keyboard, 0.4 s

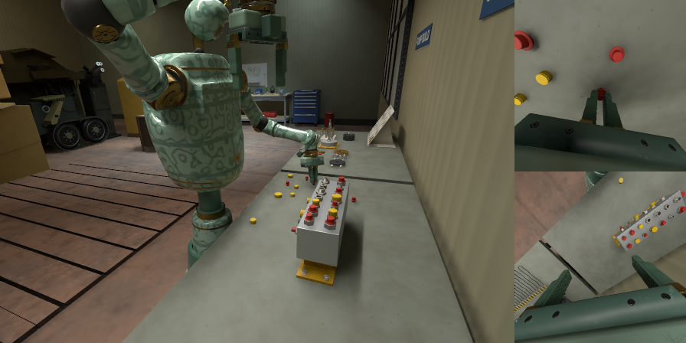R 6 12 565, 0 100 0, 73 0 68, 110. L 268 507 1232, 8 97 -21, 92 1 40, 11. Base. Camera 1395, -1 34 94, 100 4 0

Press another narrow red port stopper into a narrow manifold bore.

L> a2 r49 s20 x11
